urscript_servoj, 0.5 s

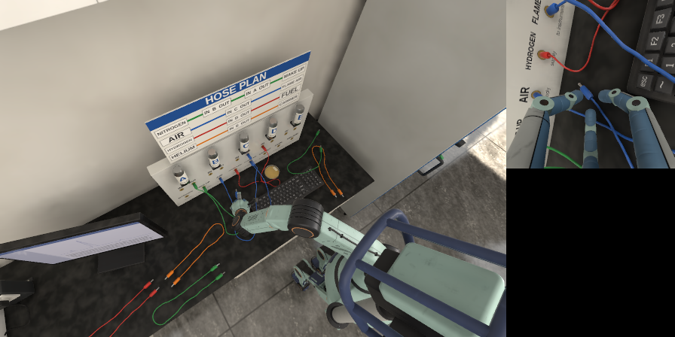R joints -40 49 92 95 -46 134, 554 278 47, 66 -31 -68, -63 28 -73, 28, tips 0 -22 147, 19 11 146, -19 11 146. Torso joints 268. Base. Camera 164 454 1216, 39 -26 -89, -53 -85 1
servoj([-0.6963, 0.8632, 1.6087, 1.6583, -0.8048, 2.3421])
rq_move(205)
set_thumb([0.000, -0.022, 0.147])
set_index([0.019, 0.011, 0.146])
set_middle([-0.019, 0.011, 0.146])
set_torso([0.268])
set_base([0.000, 0.000, 0.0000])

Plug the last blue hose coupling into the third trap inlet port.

servoj([-0.6496, 0.9564, 1.4547, 1.6908, -0.7866, 2.2552])
rq_move(204)
set_thumb([0.000, -0.022, 0.146])
set_index([0.019, 0.011, 0.147])
set_middle([-0.019, 0.012, 0.147])
set_base([0.000, 0.000, 0.0001])
